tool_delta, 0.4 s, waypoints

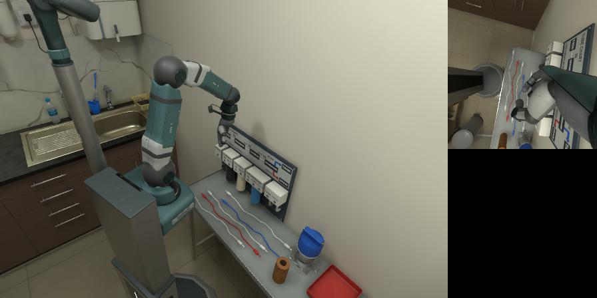R 7 667 918, -1 72 -69, -15 68 72, 11, tips 17 28 106, 18 65 107, 6 43 75. Base. Camera 1933, 1 59 81, 100 -3 0

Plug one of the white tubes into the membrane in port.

R433510627487495514501t500499500i500500500m500500500 B500500500
